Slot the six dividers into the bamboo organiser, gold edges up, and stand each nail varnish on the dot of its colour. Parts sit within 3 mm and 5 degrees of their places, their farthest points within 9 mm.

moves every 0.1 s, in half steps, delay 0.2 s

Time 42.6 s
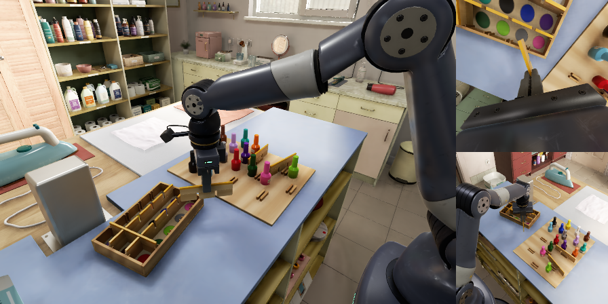C530 R486600375500600500483500599003e558505345

R442498473500536500500
R440498472501536502500
R437498471501536502500
R435498470500536500500
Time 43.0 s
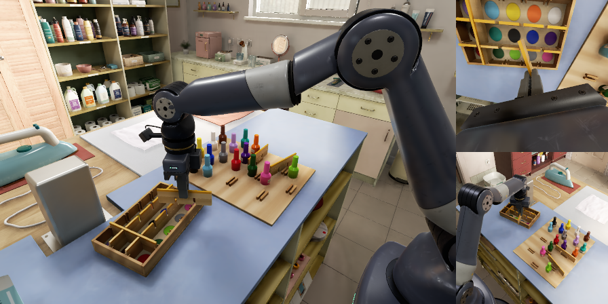C530 R472600369501600500510500599003e549511344

R435500470500536500500
R440500472501532502500
R457504479501520502500
R475508488
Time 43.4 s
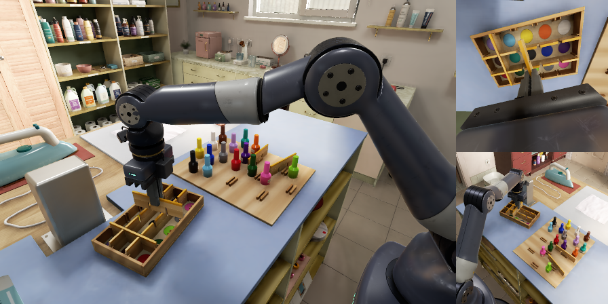C530 R458601362501600500537500593003e539520342

R490504495
hold
hold
hold
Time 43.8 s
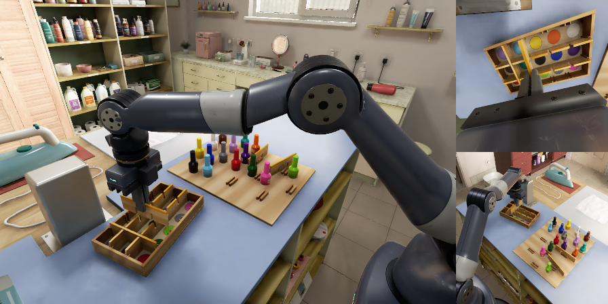C530 R452602359500600500542500591003e534526341

R503498501
hold
R504500501500500500504
R504504501
R504506501
R504510501
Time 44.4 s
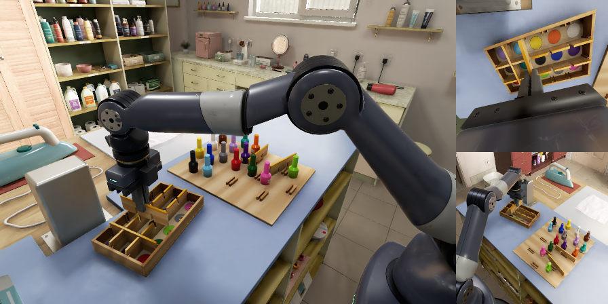C530 R452602359500600500542500591003e534526341

R503512501
R503514501
R503516501
R503516501
